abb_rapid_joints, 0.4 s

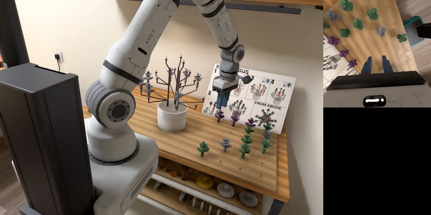R joints 30 27 111 0 43 -96, 483 -247 1053, 0 0 -100, -92 40 0, 29. Torso joints 613. Base. Camera -368 -353 1466, 80 36 -48, 44 -90 5
MoveAbsJ [30.2,26.6,111.0,-0.5,42.5,-96.1], vmax, fine, tool0;
g_MoveTo 29.0;
Set_torso [612.7];
Set_base [0.0,0.0,0.0];

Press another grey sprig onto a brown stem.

MoveAbsJ [36.6,32.6,114.7,-1.1,32.4,-119.2], vmax, fine, tool0;
Set_base [0.1,0.0,0.0];
